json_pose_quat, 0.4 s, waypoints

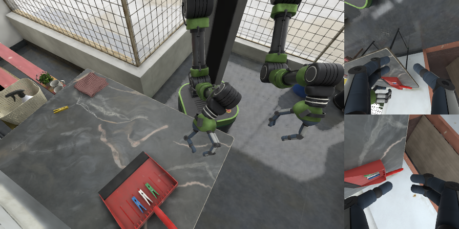R 675 -366 134, 80 -34 -49, 56 71 42, 34, tips 0 -26 129, 12 25 131, -12 25 131. L 654 -40 150, 3 -46 -89, 96 25 -10, 50, tips 0 34 145, 12 -33 146, -12 -33 146. Camera 874 -507 767, -52 11 -84, 22 98 -1
{"right": {"position": [0.675, -0.366, 0.134], "rotation": [0.506, 0.379, 0.775, 0.026], "gripper": 0.034, "thumb": [0.000, -0.026, 0.129], "index": [0.012, 0.025, 0.131], "middle": [-0.012, 0.025, 0.131]}, "left": {"position": [0.654, -0.040, 0.150], "rotation": [0.156, 0.583, 0.776, -0.182], "gripper": 0.050, "thumb": [0.000, 0.034, 0.145], "index": [0.012, -0.033, 0.146], "middle": [-0.012, -0.033, 0.146]}}

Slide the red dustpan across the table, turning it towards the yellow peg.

{"right": {"position": [0.719, -0.447, 0.107], "rotation": [0.375, 0.436, 0.818, -0.016]}, "left": {"position": [0.686, -0.185, 0.129], "rotation": [0.236, 0.642, 0.706, -0.183], "index": [0.012, -0.032, 0.146], "middle": [-0.012, -0.032, 0.146]}}
